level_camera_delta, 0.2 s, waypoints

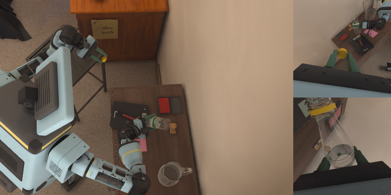R 193 1635 540, 84 15 53, -28 -71 65, 62. L -104 1386 787, 75 62 -22, -58 48 -65, 31. Camera 1754, 8 92 38, 100 -9 0

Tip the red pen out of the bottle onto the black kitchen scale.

R512518494502500506498 L500500500500500500495
